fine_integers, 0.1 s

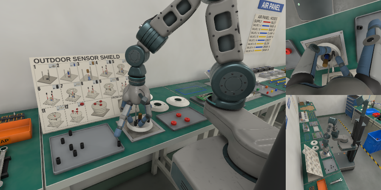R 405 205 50, 0 0 -100, 76 65 0, 26, tips 0 -22 157, 121 0 141, 0 23 157, -122 0 140. Base. Camera -136 396 411, 85 -34 -40, -35 -94 5
40492,20513,4959,13113,28532,-30,2604,0,-2226,15736,12088,0,14079,0,2278,15703,-12200,0,14001,0,0,0

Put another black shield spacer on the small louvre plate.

40502,20531,6844,13113,28531,-24,2650,0,-2299,15695,12337,0,13783,0,2297,15700,-12287,0,13933,-1,0,-2
